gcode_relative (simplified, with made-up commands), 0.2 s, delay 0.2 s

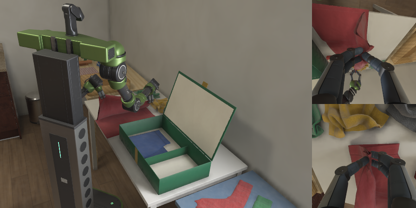R 734 -174 121, 24 9 -97, -61 -76 -22, 0, tips 0 4 141, 12 20 145, -12 21 145. L 408 76 246, 43 -3 -90, 58 78 25, 0, tips 0 3 145, 12 -11 147, -12 -11 146. Base. Camera -1169 -963 1185, 83 31 -47, 38 -92 5

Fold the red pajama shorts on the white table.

T1 G91 G1 X6.9 Y6.7 Z0.1
T2 G91 G1 X0.3 Y-0.4 Z-0.1
M100 (base) -7.5 -6.5 -0.1
